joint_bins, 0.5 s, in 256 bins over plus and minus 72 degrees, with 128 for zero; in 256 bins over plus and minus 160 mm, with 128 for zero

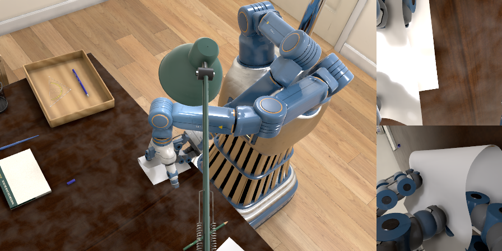R joints -70 83 -46 114 43 -32 -139, 537 24 44, 89 -12 -45, -38 37 -85, 0, tips 0 -5 111, 15 18 117, -16 7 117. L joints 7 84 65 52 -95 95 -55, 619 53 68, 3 22 -97, 14 96 22, 115, tips 0 72 116, 15 -70 118, -15 -70 117. Torso joints 89. Camera 1138 578 1175, -48 -42 -77, -76 63 13

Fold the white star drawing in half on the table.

128 128 128 128 128 128 128 0 128 128 128 128 128 128 128 128 128 127 131 126 127 128 125 129 255 128 128 128 128 128 128 128 128 128 128
